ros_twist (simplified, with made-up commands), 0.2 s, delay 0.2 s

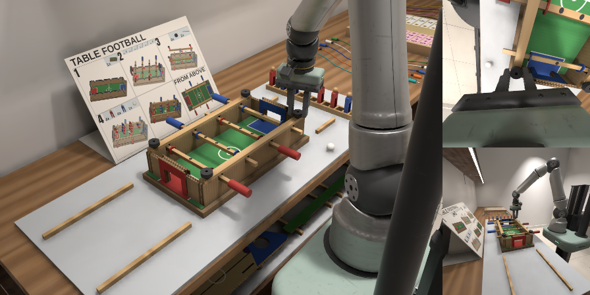R 371 -241 116, 0 0 -100, 96 28 0, 27. Base. Camera -189 637 715, 57 -59 -57, -74 -67 -4

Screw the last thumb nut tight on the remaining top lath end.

twist: {linear: {x: 0.000, y: 0.000, z: 0.000}, angular: {x: 0.00, y: -0.01, z: -2.09}}
gripper: {position: 0.021}
cmd_vel: {linear: {x: 0.000, y: 0.000}, angular: {z: 0.00}}
